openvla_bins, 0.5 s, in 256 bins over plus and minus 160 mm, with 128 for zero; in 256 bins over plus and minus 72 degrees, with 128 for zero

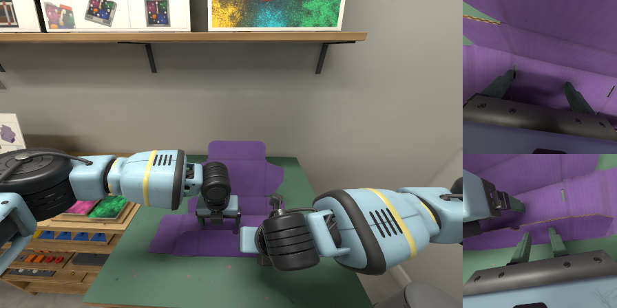R 60 236 430, -15 48 86, 99 11 11, 36. L -37 222 513, 0 76 65, 100 1 -2, 100. Base. Head 2 34. Camera 485, 0 -83 -55

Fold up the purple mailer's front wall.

128 129 113 123 126 129 83 128 129 128 128 128 128 232 128 128 128 128 128
